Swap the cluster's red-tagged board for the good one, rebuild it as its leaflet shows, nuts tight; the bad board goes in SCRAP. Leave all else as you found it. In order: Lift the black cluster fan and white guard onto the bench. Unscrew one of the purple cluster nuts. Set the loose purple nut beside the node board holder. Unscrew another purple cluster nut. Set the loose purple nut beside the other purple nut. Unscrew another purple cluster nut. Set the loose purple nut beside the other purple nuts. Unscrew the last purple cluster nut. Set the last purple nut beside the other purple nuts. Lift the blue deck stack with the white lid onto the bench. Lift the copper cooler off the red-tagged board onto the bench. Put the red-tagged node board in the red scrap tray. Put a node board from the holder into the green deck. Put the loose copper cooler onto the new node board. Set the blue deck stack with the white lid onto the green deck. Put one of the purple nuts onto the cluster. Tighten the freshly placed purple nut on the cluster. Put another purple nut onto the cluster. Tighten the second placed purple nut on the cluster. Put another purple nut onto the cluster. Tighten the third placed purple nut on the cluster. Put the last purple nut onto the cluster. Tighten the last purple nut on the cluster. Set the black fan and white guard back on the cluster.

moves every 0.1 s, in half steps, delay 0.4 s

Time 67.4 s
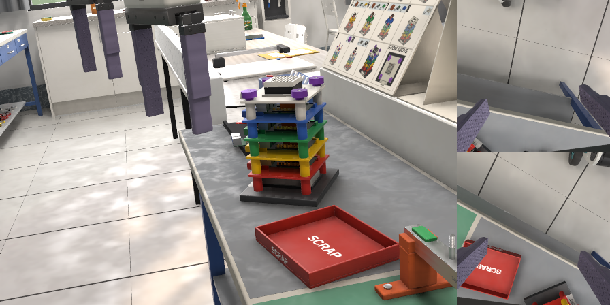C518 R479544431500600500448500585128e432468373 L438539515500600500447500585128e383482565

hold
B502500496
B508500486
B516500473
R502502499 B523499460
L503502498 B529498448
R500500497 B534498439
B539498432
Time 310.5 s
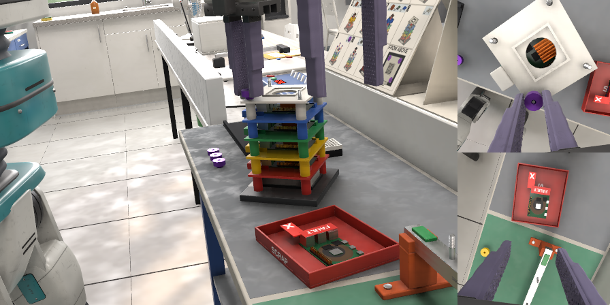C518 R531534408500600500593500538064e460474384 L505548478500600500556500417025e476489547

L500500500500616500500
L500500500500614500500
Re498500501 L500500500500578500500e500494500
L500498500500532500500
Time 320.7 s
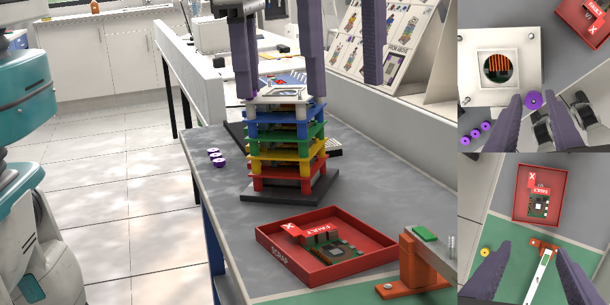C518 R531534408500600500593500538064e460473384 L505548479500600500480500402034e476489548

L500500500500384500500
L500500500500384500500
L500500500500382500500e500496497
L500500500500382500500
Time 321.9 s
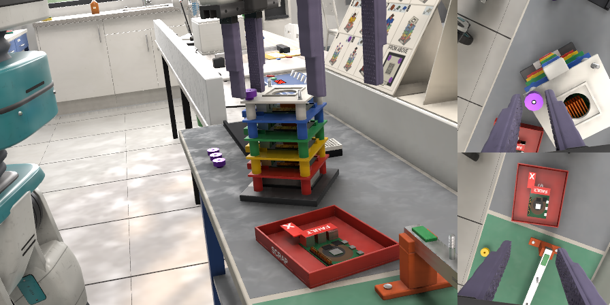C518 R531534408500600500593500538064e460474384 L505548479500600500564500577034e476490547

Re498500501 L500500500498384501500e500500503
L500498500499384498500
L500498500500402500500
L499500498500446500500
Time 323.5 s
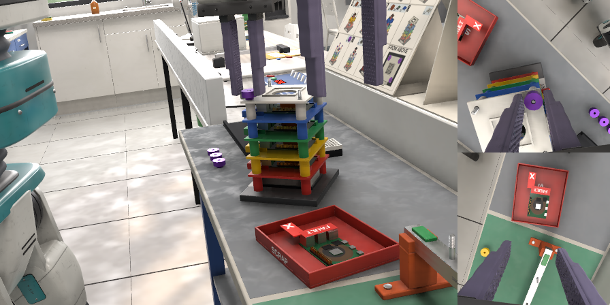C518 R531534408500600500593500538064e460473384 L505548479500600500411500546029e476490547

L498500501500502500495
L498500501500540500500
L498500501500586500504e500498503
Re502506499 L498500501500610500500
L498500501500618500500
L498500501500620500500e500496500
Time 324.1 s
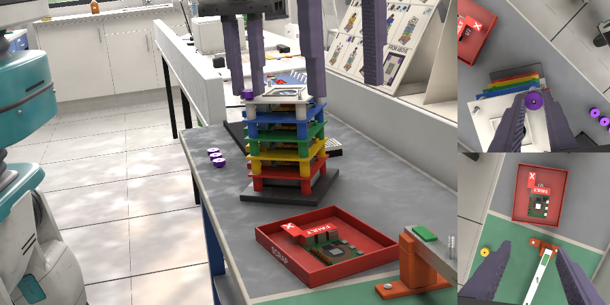C518 R531534408500600500593500538064e460473384 L505548478500600500413500550025e476490547

L498500501500618500500
L498500501501616502500
L500500500501618502500
L500500500500618500500e500496500
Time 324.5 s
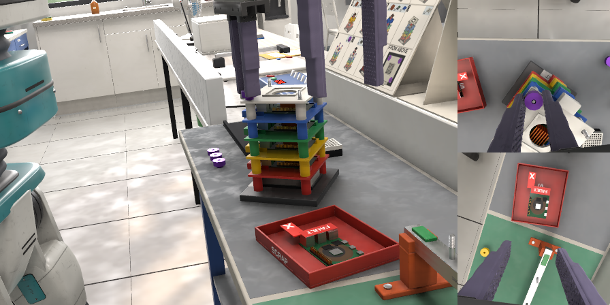C518 R531534408500600500593500538064e460474384 L505548479500600500478500597025e476490548

L500500500500616500500
L500500500500616500500
L500500500500618500500
L500500500500618500500e500496500
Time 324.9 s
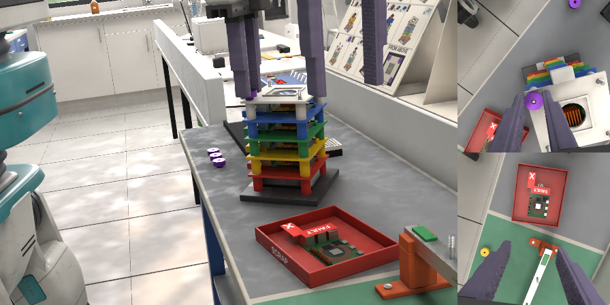C518 R531534408500600500593500538064e460474384 L505548479500600500561500579025e476490547

L500500500500618500500
L498500501500618500500
L498500501500616500500
L498500501500616500500e500496500
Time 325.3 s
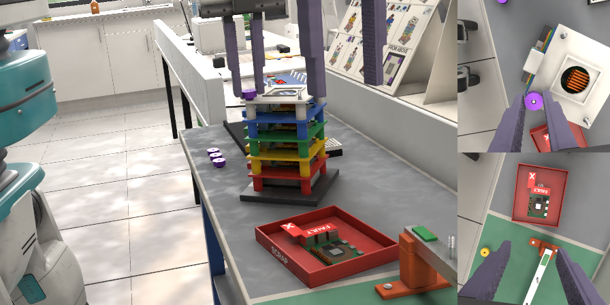C518 R531534408500600500593500538064e460474384 L505548479500600500600500503025e476490547

L498502501500618500500
L498502501500618500500
L498502501500618500500
L500500500500618500500e500496500
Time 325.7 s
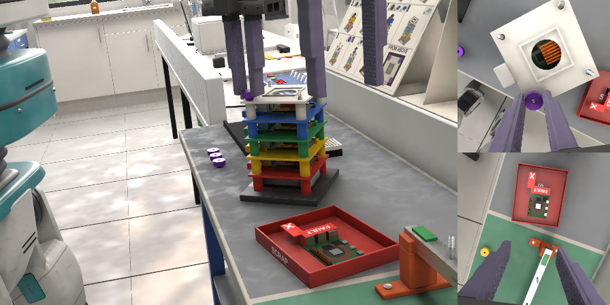C518 R531534408500600500593500538064e460474384 L505548479500600500566500425025e476490547

L500500500500618500504
L500500500500618500500
L500500500500616500504
L500500500500580500504
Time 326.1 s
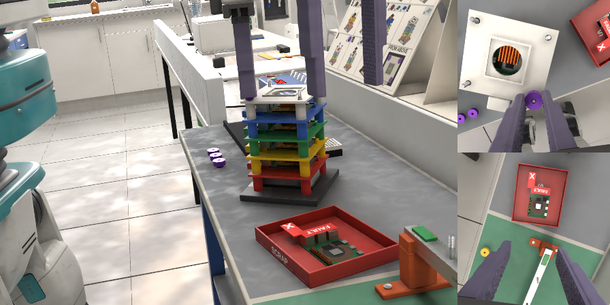C518 R531534408500600500593500538064e460474384 L504548479500600500484500401024e476490548

L500500500500534500500
hold
L500500500500500500504
hold
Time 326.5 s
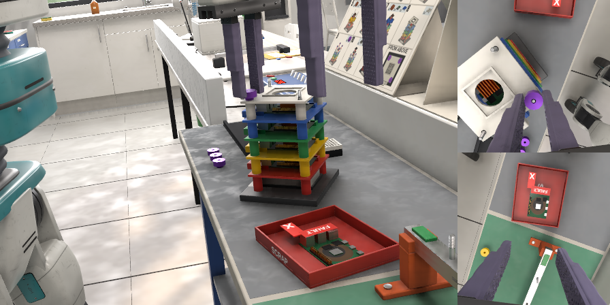C518 R531534408500600500593500538064e460473384 L505548479500600500416500446025e476490548

hold
L500500500500498500515
L500500500500498500512
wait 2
L500492500
L500470500e498476501
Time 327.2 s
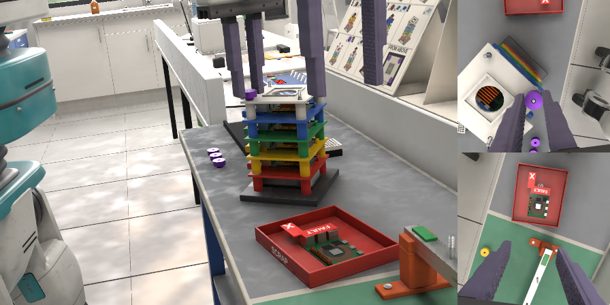C518 R531534408500600500593500538064e460473384 L505548479500600500412500452024e476490548

L494454515500484500500
L483462550500448500500
L474478582500416500500
L468492594498402501500
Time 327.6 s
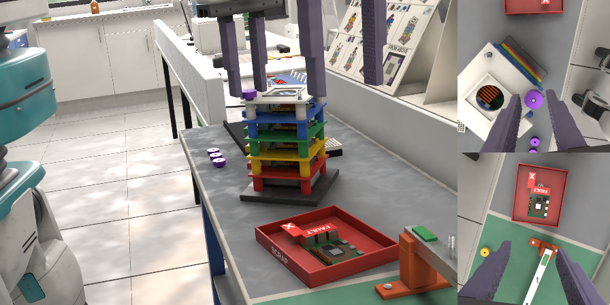C518 R531534408500600500593500538064e460473384 L504547479500600500412500452036e476490548

L466504595500398503500e471504592
L468518591501398502500e466506585
L469534586501398502500e463514578
L471552579501398502500e459522576
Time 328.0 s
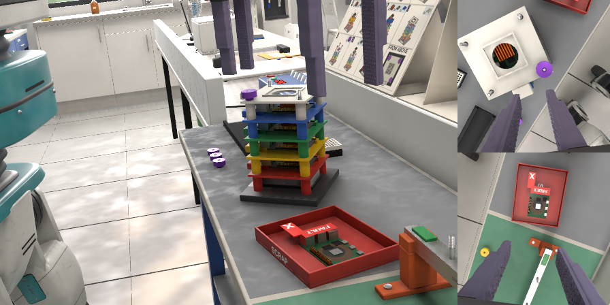C518 R531534408500600500593500538064e460474384 L501540491501600500442500419036e474486558

L473562575501398502500
L474570572501398502500
L475574571500398503500
L477572570500398500500
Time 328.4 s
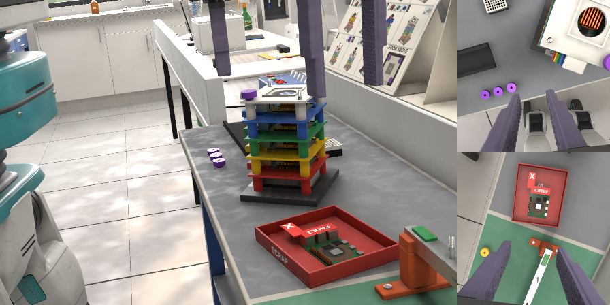C518 R531534408500600500593500538064e460474384 L494545510501600500515499401036e467488578

L477572570500398500500
L476570568500402500500e443518547
L479562558501414502500
L484546542501436502500
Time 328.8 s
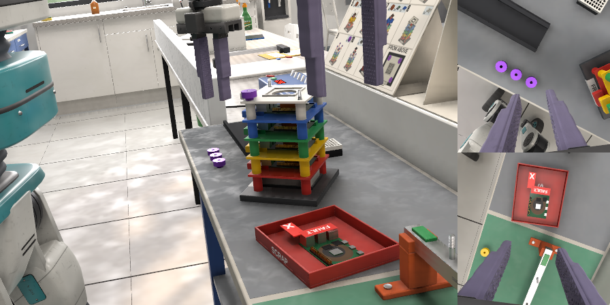C518 R531534408500600500593500538064e460474384 L489560526500600500580500440036e457495592

L490530527500458500500
L495512514500480500500
L498502504
hold
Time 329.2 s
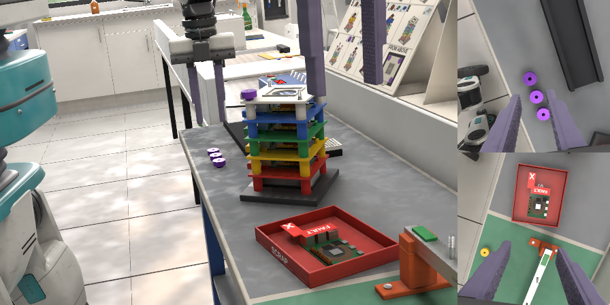C518 R531534408500600500593500538064e460474384 L484574540500600500600500504036e446499602

hold
L500512500
L501524502
L501536502
L502542499
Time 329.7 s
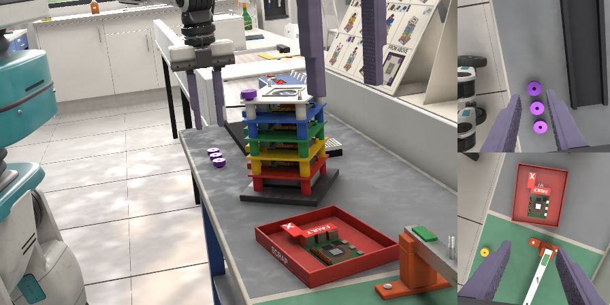C518 R531534408500600500593500538064e460474384 L483577542500600500598500518036e442501605

L499544498
L500542500
L500534500
L500522500
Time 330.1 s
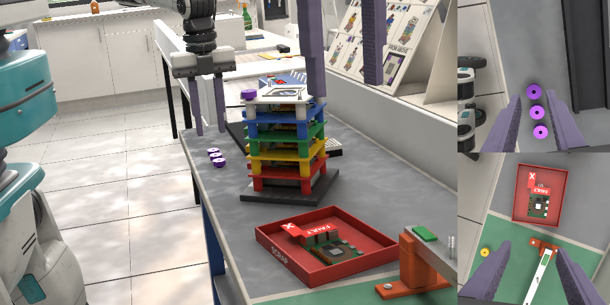C518 R531534408500600500593500538064e460474384 L484582543500600500598500517036e442502604

L500510500
hold
hold
hold
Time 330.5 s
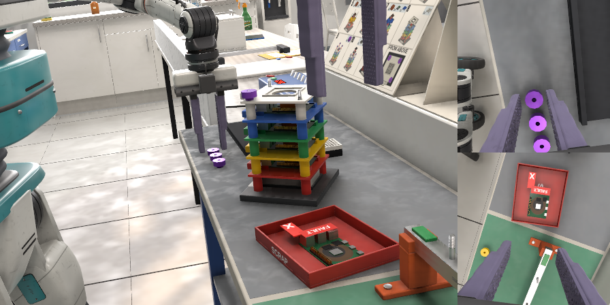C518 R531534408500600500593500538064e460474384 L483591542499600500598501517036e443506603

L500500500500500500464
hold
hold
hold
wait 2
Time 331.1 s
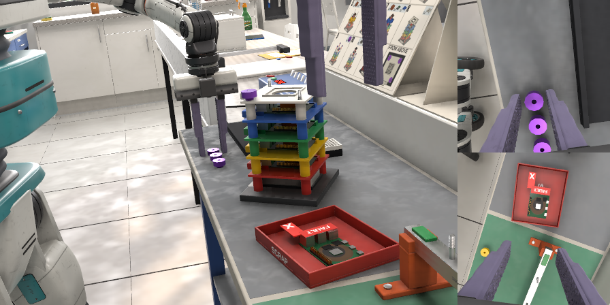C518 R531534408500600500593500538064e460474384 L483592542500600500598500517036e443506603

L502486499500498500500
L503464498500494500500
L513440490500476500500
L525422476500446500500e526476485
L538414464500422500500e541472474
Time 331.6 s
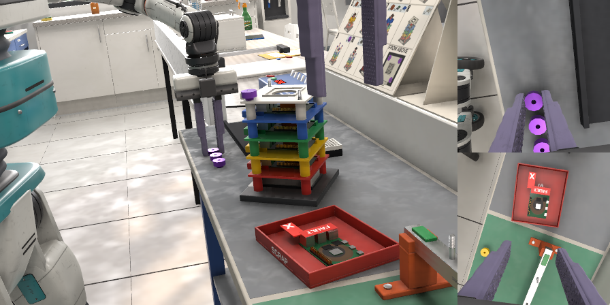C518 R531534408500600500593500538064e460474384 L483592542500600500598500517023e443506603

L546416458500408500500
L548418454500402500500
L548418454500398500500
L548418454500398500500
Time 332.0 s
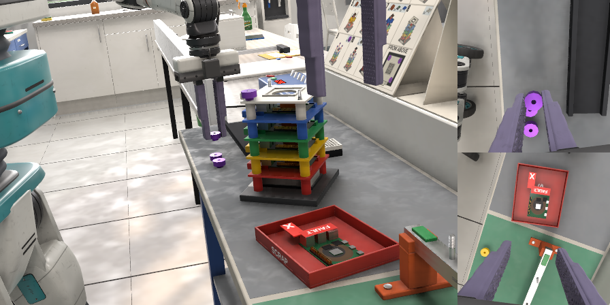C518 R531534408500600500593500538064e460474384 L486580540500600500593500538023e445503602

L548418454500398500500e548464447
L551420455500398500500e545458444
L553424453500398500500
L553436451499400498500
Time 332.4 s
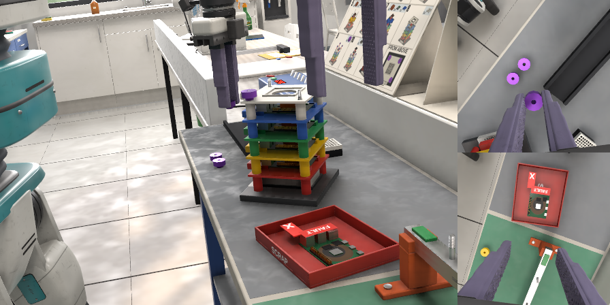C518 R531534408500600500593500538064e460474384 L496561530500600500544500590023e456498593

L556452448499400498500
L561472445499398498500
L565490439500398497500e531480417
L568504437500400497500
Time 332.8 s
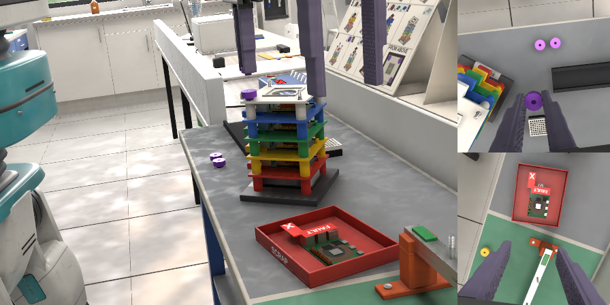C518 R531534408500600500593500538064e460474384 L507544520499600500469499595023e466490580

L568510437500402497500
L559512446500416497500
L546508461500436497500
L528504477500460497500
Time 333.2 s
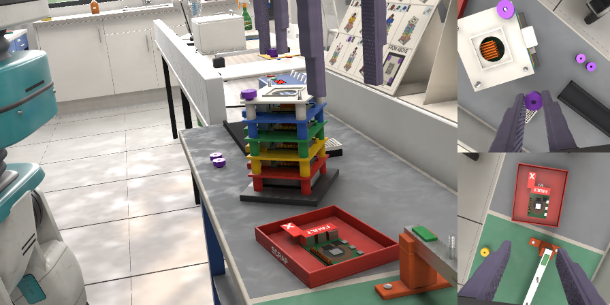C518 R531534408500600500593500538064e460474384 L520537507499600500412499547023e473485563

L514502492
L504502499
L501502502499500498500
hold
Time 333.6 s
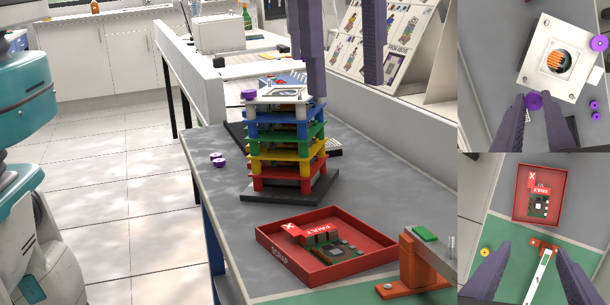C518 R531534408500600500593500538064e460474384 L532538496499600500401499486023e476484543

hold
L501510492500476500500
L502520483500454500500
L502526483500458500500
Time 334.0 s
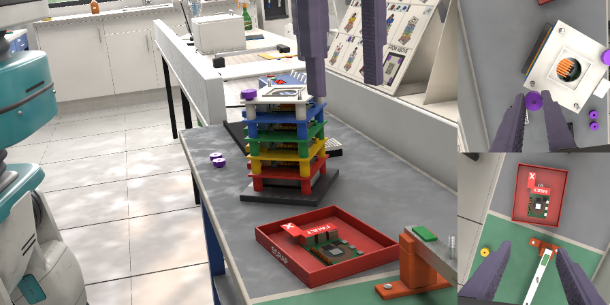C518 R531534408500600500593500538064e460474384 L534539494500600500402500479023e476484541

L503526490500472500500
L502522496500486500500
L502518499e498500504
L500516500e499500506
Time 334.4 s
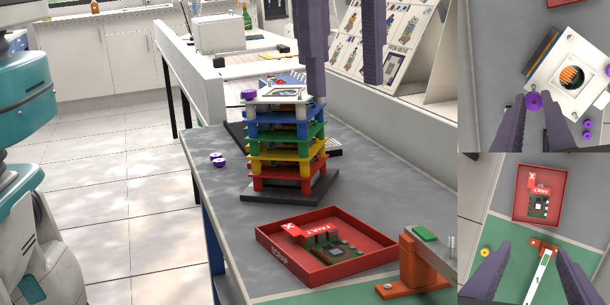C518 R531534408500600500593500538064e460474384 L534541493500600500407500463023e476486540

L500514500
hold
hold
L500504500500550500506
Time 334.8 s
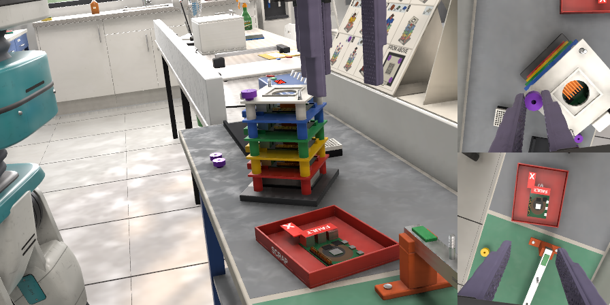C518 R531534408500600500593500538064e460474384 L534546491500600500413500451023e476487539

L500504500500600500500
L500504500500618500500
L500504500500618500500
L500504500500620500500e500498500
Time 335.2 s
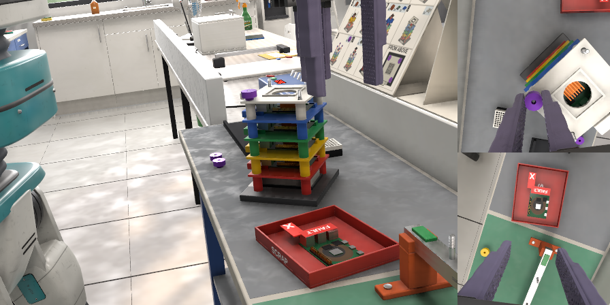C518 R531534408500600500593500538064e460474384 L534547492500600500413500451023e476488539

L500504500500620500500
L500504500500620500500
L500504500500620500500e502496499
L500504500500620500500
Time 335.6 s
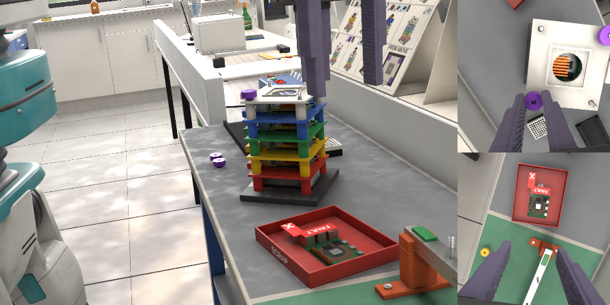C518 R531534408500600500593500538064e460474384 L534547492500600500404500528024e476489539

L500504500500620500500
L500504500500620500500
L500504500500620500500
L500504500500618500500e500496500
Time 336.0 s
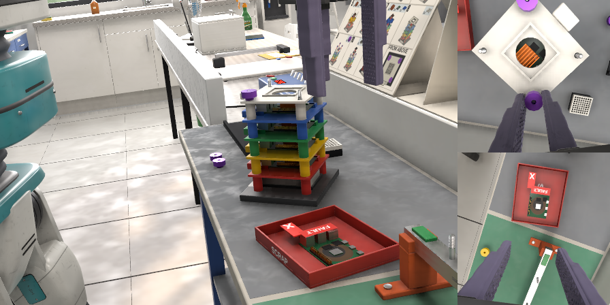C518 R531534408500600500593500538064e460474384 L534548492500600500462500592024e476488539

L500504500500618500500
L500504500500618500500
L500504500500620500500
L500504500500620500500
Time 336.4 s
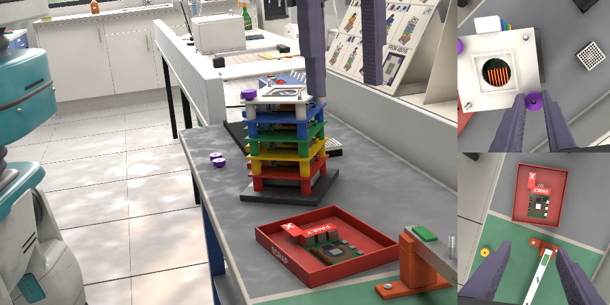C518 R531534408500600500593500538064e460474384 L534548492500600500549500587024e476488539

L500504500500618500500e500496500
L500504500500618500500
L500504500500620500500
L500504500499620498500
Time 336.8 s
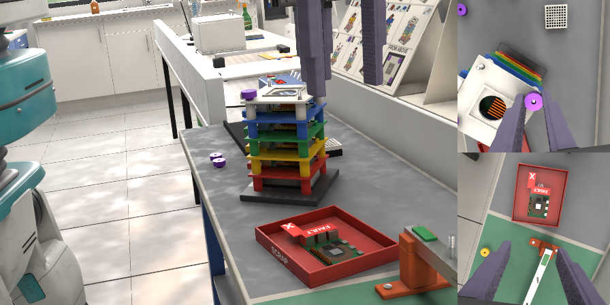C518 R531534408500600500593500538064e460473384 L534548492500600500599500517024e476488539

L500504500499618498500e502498506
L500504500500618500500
L500504500500620500500
L500504500500620500500
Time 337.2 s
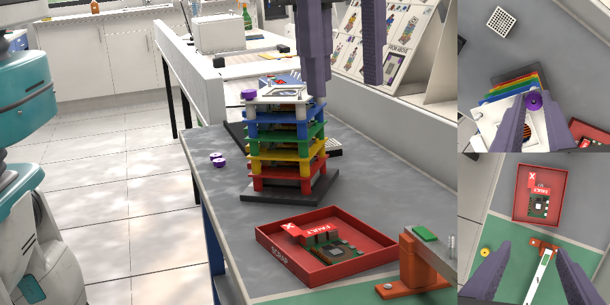C518 R531534408500600500593500538064e460474384 L534548492500600500575500434024e476488539

L500504500500610500500
L500504500500568500500e502496499
L500504500500526500500
hold
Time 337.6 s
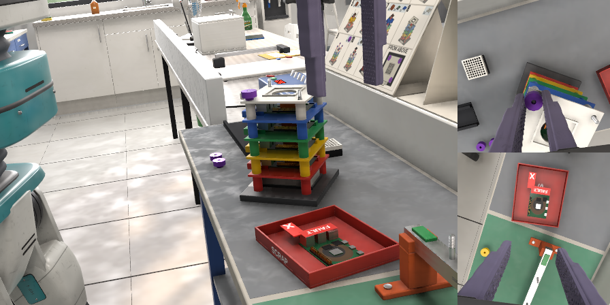C518 R531534408500600500593500538064e460474384 L534548492500600500495500400024e476487539

hold
L500500500
hold
hold
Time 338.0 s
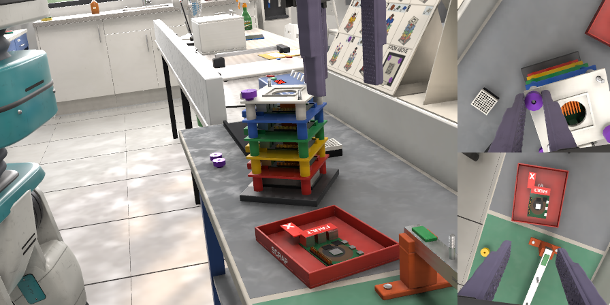C518 R531534408500600500593500538064e460474384 L534548492500600500445500417024e476487539

hold
L500500500500500500514
L500500500500500500510
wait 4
L500500500500496500500
L500502500500460500500
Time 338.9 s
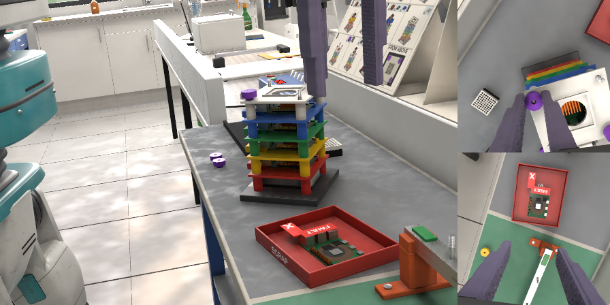C518 R531534408500600500593500538064e460474384 L534548492500600500445500417027e476487539

L500504500500414500500
L500502500500388500500
L500500500500382500500e500498500
L502500499500384500500
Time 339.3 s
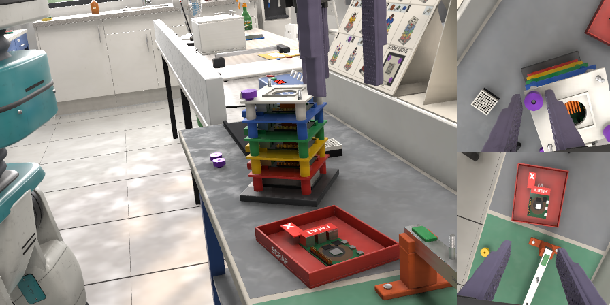C518 R531534408500600500593500538064e460474384 L534548492500600500446500416034e476487539

L502500499500384500500
L500502500500382500500
L500500500500382500500e498496501
L498500501500384500500
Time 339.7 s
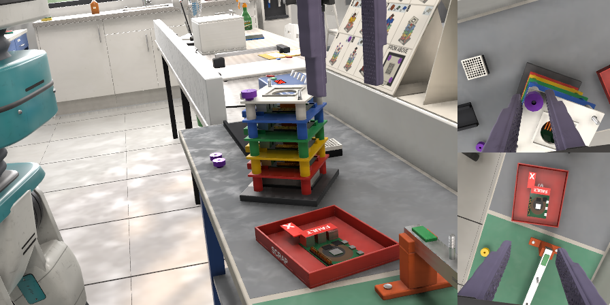C518 R531534408500600500593500538064e460474384 L534548492500600500518500402034e476488539

L500498500500384500500
L500500500500382500500
L500502500500382500500e502498496
L500500500498384501500
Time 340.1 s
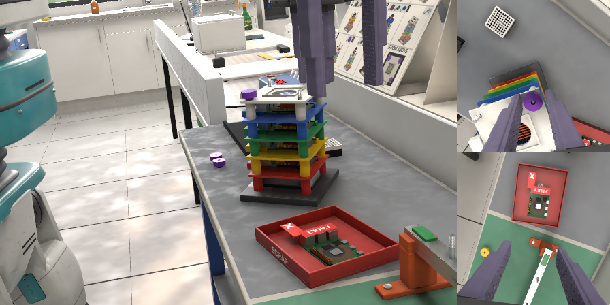C518 R531534408500600500593500538064e460474384 L534548491500600500587500451034e476488539

L500500500498384501500
L498502501500382500500
L500500500500382500500e500496500
L500498500500384500500
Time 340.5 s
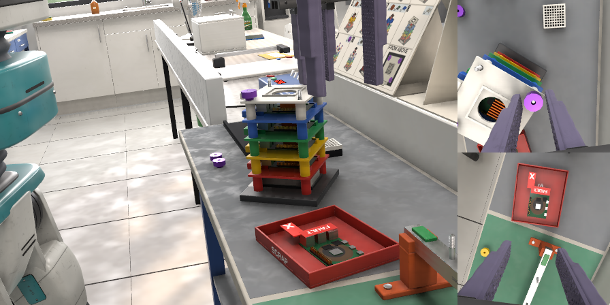C518 R531534408500600500593500538064e460474384 L534548491500600500593499537034e476488539

L500498500500384500500
L500500500498382501500
L500502500498382501500
L500500500500384500500e500498500
